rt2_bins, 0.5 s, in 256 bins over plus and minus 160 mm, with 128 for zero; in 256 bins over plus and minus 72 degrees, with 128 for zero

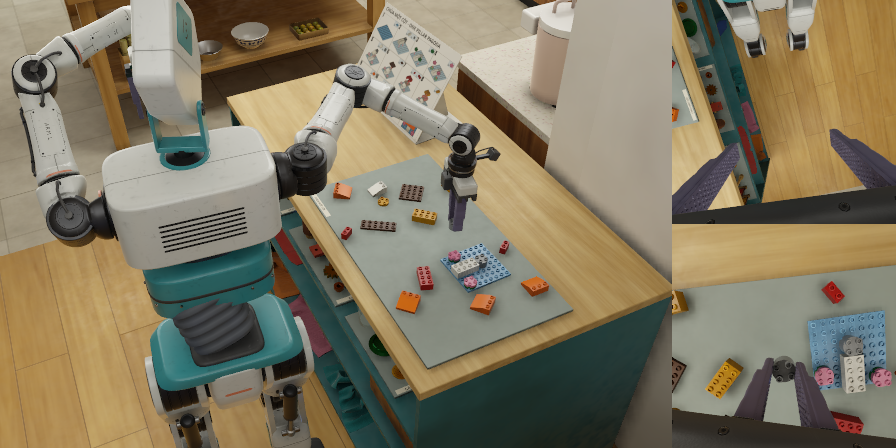R 104 -644 876, 0 1 -100, -99 15 0, 30. L 440 -6 1171, 0 0 -100, 0 100 0, 128. Base. Camera -1179 69 2165, 71 -22 -67, -32 -95 -3

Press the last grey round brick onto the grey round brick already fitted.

0 51 112 127 128 128 119 255 128 128 128 128 128 128 0 128 128 128
